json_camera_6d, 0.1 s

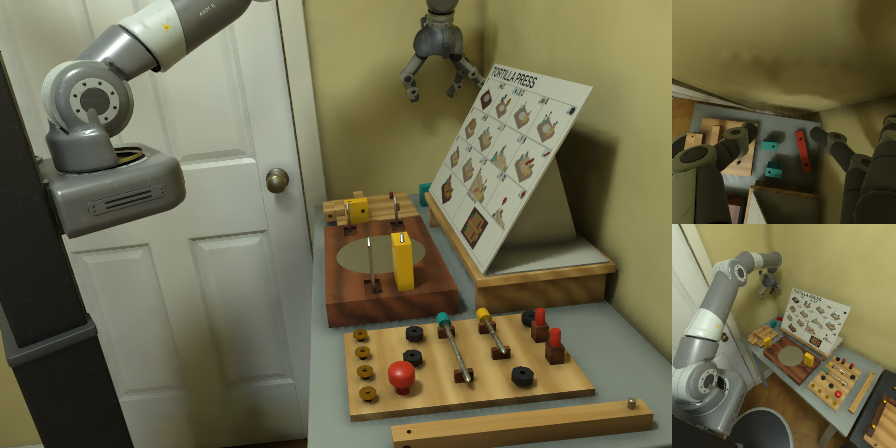R 241 -327 1289, 5 70 71, 98 -15 9, 70, tips 0 -48 175, 30 125 157, 0 46 177, -30 125 157. Base. Camera 461, -11 -93 -36
{"arm": {"position": [0.241, -0.327, 1.289], "rotation": [-0.168, -0.696, 0.698, 0.985, -0.151, 0.087], "gripper": 0.070, "thumb": [0.000, -0.048, 0.175], "index": [0.030, 0.125, 0.157], "middle": [0.000, 0.046, 0.177], "ring": [-0.030, 0.125, 0.157]}, "base": [0.000, 0.000, 0.000]}

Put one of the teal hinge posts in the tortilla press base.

{"arm": {"position": [0.241, -0.327, 1.289], "rotation": [-0.168, -0.696, 0.698, 0.985, -0.150, 0.088], "gripper": 0.073, "thumb": [0.000, -0.051, 0.176], "index": [0.030, 0.122, 0.159], "middle": [0.000, 0.049, 0.178], "ring": [-0.030, 0.122, 0.159]}, "base": [0.000, 0.000, 0.000]}
